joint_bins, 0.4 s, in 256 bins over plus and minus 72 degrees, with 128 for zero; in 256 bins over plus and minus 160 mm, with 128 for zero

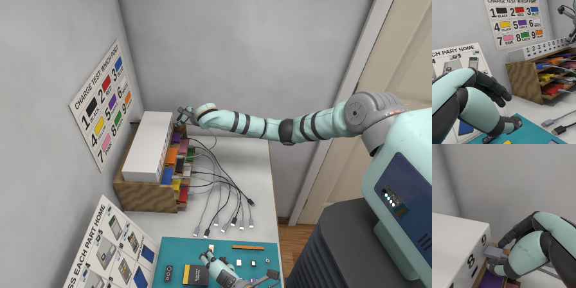R joints 16 39 14 87 18 -90 140, 496 -618 193, 67 -20 -71, -30 -95 -2, 12, tips 13 22 105, 13 57 106, 5 36 62. L joints 44 28 -66 92 12 -14 80, 450 -99 142, 3 -72 -69, -78 42 -47, 26, tips 13 -20 104, 18 -58 105, 4 -58 105. Torso joints 323. Base. Camera 509 192 875, -14 -69 -71, -98 19 0

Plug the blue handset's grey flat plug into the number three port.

126 127 132 135 131 122 127 40 128 128 128 128 128 128 128 128 128 128 128 128 128 128 128 128 83 128 128 128 128 128 128 128 128 128 128 128 128 128
